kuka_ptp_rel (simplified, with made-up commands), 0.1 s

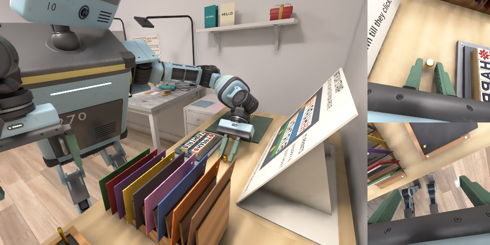R joints 134 43 -85 123 105 -96 82, 406 -158 162, -1 0 -100, 0 -100 0, 110. L joints 86 71 -66 102 119 -55 -64, 503 282 16, 15 -72 -68, -98 -22 1, 24. Torso joints 341. Base. Camera 785 -124 366, -70 59 -41, 67 74 -7

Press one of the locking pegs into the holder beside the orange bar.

R: PTP_REL {A1 0.02, A2 0.03, A3 0.02, A4 0.08, A5 0.02, A6 0.00, A7 0.05}
L: PTP_REL {A1 0.37, A2 0.26, A3 0.42, A4 0.36, A5 0.21, A6 -0.51, A7 0.41}
L: GRIP(29.0)
